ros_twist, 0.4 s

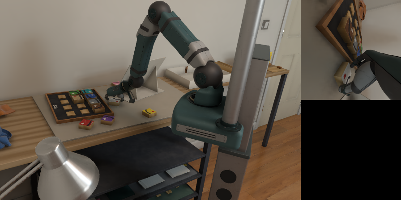R 570 -211 37, 22 -59 -78, 95 32 3, 41, tips 15 9 125, 15 85 126, 6 44 74. Base. Camera -82 1109 708, 29 -86 -41, -93 -35 8

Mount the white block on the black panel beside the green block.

twist: {linear: {x: 0.000, y: 0.000, z: -0.011}, angular: {x: 0.00, y: 0.00, z: -0.01}}
gripper: {position: 0.031}
thumb: {thumb_x: 0.000, thumb_y: 0.012, thumb_z: 0.000}
index: {index_x: 0.001, index_y: -0.020, index_z: 0.000}
middle: {middle_x: 0.000, middle_y: 0.000, middle_z: 0.000}
cmd_vel: {linear: {x: 0.000, y: 0.000}, angular: {z: 0.000}}
